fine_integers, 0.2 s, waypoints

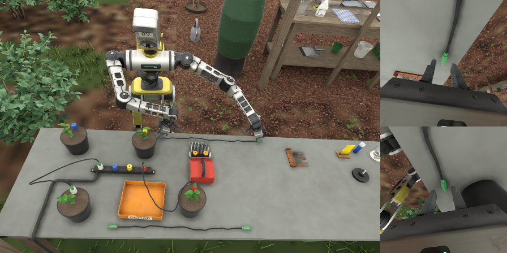R 389 40 37, -3 -39 -92, 100 -7 0, 36. L 446 700 37, 4 48 -88, -100 10 0, 36. Base. Camera 1372 25 1295, -63 13 -76, 10 99 9
38935,4014,3687,20708,19380,-4299,3637,44619,69984,3749,-18364,20293,4716,3620,0,0,0

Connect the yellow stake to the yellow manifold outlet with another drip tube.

39031,4008,2091,20669,19517,-4206,3637,44721,69886,2148,-18352,20229,4622,3620,23,-5,-4
